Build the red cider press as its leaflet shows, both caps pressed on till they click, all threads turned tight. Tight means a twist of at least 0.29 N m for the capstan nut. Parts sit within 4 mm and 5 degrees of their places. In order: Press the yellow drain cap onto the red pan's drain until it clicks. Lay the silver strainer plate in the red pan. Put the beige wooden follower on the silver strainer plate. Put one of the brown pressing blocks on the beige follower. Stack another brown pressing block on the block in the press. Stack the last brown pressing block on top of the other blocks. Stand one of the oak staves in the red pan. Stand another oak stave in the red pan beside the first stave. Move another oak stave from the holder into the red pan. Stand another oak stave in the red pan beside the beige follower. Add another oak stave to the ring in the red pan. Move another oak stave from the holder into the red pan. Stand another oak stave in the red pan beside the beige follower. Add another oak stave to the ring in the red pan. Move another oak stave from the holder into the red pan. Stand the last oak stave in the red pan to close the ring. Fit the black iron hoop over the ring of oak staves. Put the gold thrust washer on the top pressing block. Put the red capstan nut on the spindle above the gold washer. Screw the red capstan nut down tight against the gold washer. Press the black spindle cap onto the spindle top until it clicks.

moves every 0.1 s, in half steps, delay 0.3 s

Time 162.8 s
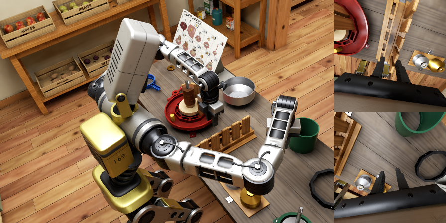C544 R559748440500600500598500481030e524698377 L499741470500600500551500414030e454678526

hold
hold
hold
L500500500
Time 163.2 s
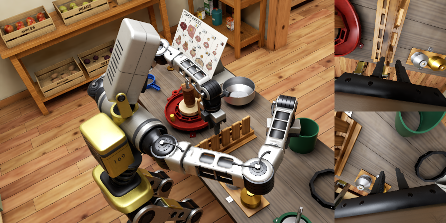C544 R559748440500600500598500481030e524698377 L500745466500600500548500412030e457680522

hold
hold
hold
hold
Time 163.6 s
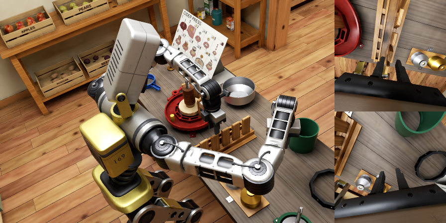C544 R559748440500600500598500481030e524698377 L500745466500600500548500412030e456680523

L500516500
L500534500
L499546498
L499548498
L500544500
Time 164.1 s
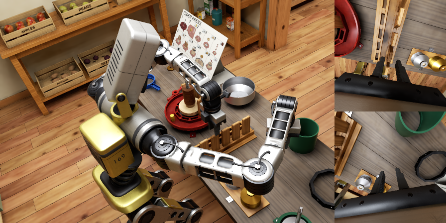C544 R559748440500600500598500481030e524698377 L500747466500600500548500412030e457681523

L500534500
L500518500
hold
hold
